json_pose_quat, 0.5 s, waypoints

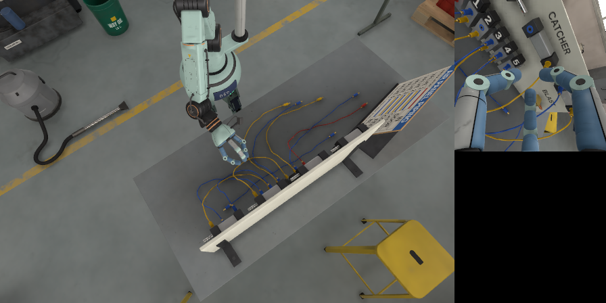R 537 -194 1126, 90 14 -40, 31 -86 40, 29, tips 0 -22 146, 20 11 146, -19 11 147. Base. Camera 837 -366 2083, -35 14 -93, 55 83 -8
{"arm": {"position": [0.537, -0.194, 1.126], "rotation": [0.082, 0.800, 0.249, 0.540], "gripper": 0.029, "thumb": [0.000, -0.022, 0.146], "index": [0.020, 0.011, 0.146], "middle": [-0.019, 0.011, 0.147]}, "base": [0.000, 0.000, 0.000]}

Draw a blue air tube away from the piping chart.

{"arm": {"position": [0.521, -0.039, 1.119], "rotation": [-0.034, 0.739, 0.495, 0.455], "thumb": [0.000, -0.023, 0.146], "middle": [-0.019, 0.011, 0.146]}}
